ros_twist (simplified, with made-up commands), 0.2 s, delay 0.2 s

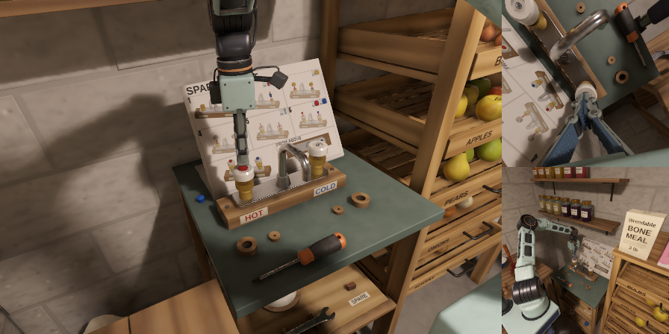R 535 164 156, 1 2 -100, -94 34 0, 0. Base. Camera 24 357 474, 78 -32 -54, -43 -90 -8

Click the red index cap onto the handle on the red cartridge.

twist: {linear: {x: 0.001, y: 0.001, z: -0.003}, angular: {x: 0.01, y: -0.01, z: 0.00}}
gripper: {position: 0.000}
cmd_vel: {linear: {x: 0.000, y: 0.000}, angular: {z: 0.00}}
